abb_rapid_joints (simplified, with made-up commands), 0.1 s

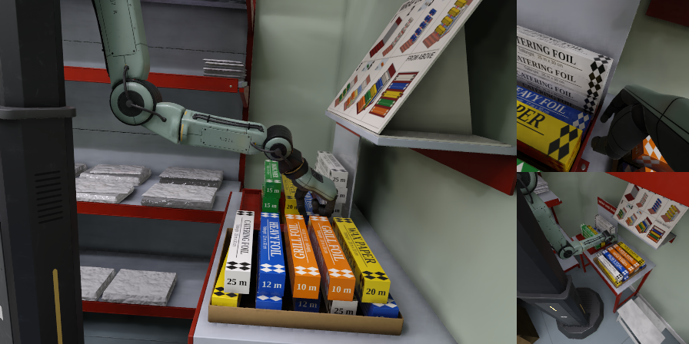R joints 49 3 81 20 -46 1, 487 -335 855, 27 21 -94, 61 -79 0, 20, tips 19 29 149, 20 83 150, 8 53 90, -13 48 80. Torso joints 827. Base. Camera -382 -790 1210, 77 59 -25, 62 -78 7
MoveAbsJ [49.4,2.6,81.5,19.7,-46.5,1.0], v10, fine, tool0;
g_MoveTo 19.7;
Set_thumb [19.2,29.1,148.6];
Set_index [19.8,83.2,149.8];
Set_middle [8.0,52.7,89.9];
Set_ring [-13.4,48.4,79.6];
Set_torso [827.0];
Set_base [0.0,0.0,0.0];

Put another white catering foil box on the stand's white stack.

MoveAbsJ [53.5,-2.0,91.1,20.9,-52.2,-1.8], v400, fine, tool0;
g_MoveTo 32.1;
Set_thumb [19.2,20.2,148.6];
Set_index [18.8,92.2,149.8];
Set_middle [7.9,52.6,89.9];
Set_ring [-13.5,48.4,79.7];
Set_base [0.1,0.1,0.0];
